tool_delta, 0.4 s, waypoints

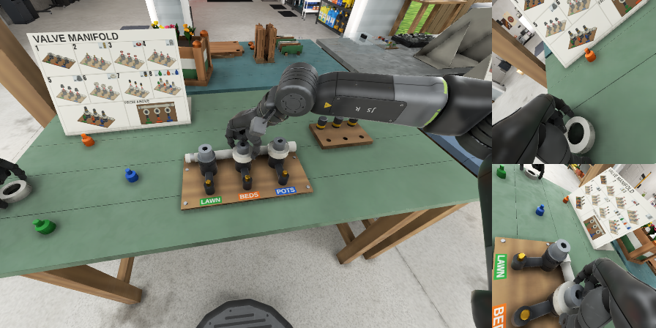R -3 364 373, 0 100 0, -84 0 55, 33, tips 15 14 124, 14 80 125, 6 44 69, -10 40 61, -21 40 55. L -596 422 280, 0 100 0, 20 0 -98, 49, tips 15 -3 124, 15 -90 125, 7 -43 74, -10 -40 66, -22 -39 60. Base. Head -6 41. Camera 442, 1 75 66, 100 -1 0

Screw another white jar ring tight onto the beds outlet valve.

R500500500500500540485t502532492i504468491m500500496r500501496l500500497 L500500500500500500500t500500500i500500500m500500500r500500500l500500500 B500500500
